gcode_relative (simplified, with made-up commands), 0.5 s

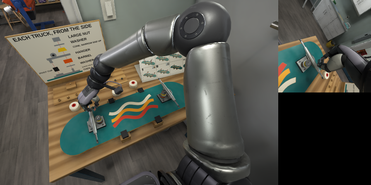R 442 28 189, 5 2 -100, -22 98 1, 5, tips 13 27 104, 13 50 106, 5 38 52, -8 36 47. Base. Head -25 52. Camera 119 -33 634, 56 -26 -79, -42 -91 0

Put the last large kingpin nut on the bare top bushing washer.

G91 G1 X-0.9 Y-0.5 Z2.2 A0.1 B0.1 C0.9 S0.0
